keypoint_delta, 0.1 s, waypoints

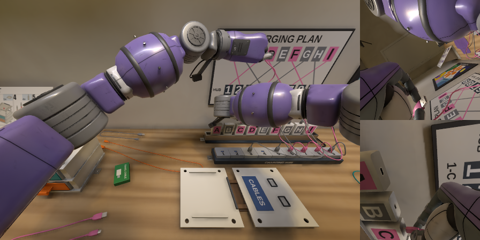R 287 316 502, 76 65 8, 2 -14 99, 0, tips 16 37 124, 17 53 126, 6 45 62, -10 44 56. L 227 40 439, 61 5 79, -79 0 61, 4, tips 17 -33 106, 19 -60 107, 6 -45 63, -10 -43 57. Base. Head 0 33. Camera 441, 0 54 84, 100 0 0

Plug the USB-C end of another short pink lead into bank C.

R517485500467532500468533500t502511496i501489496m500499501r500499500 L499500501506500495498500501t500496498i500504497m500500500r500500500 B500500500 E499500
